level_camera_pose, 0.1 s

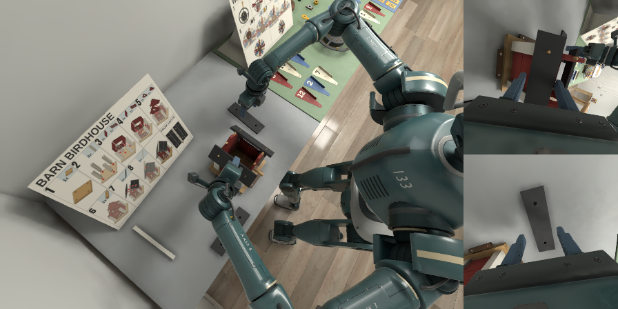R 144 749 501, 0 100 0, 67 0 74, 63. L 67 675 227, 25 69 68, 43 -71 56, 58. Base. Camera 819, 9 92 37, 99 -10 0
R536687375500600500567500574063 L517669307525569568543429556058 B500500500

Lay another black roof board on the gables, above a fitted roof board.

L517668306525569568543429556065
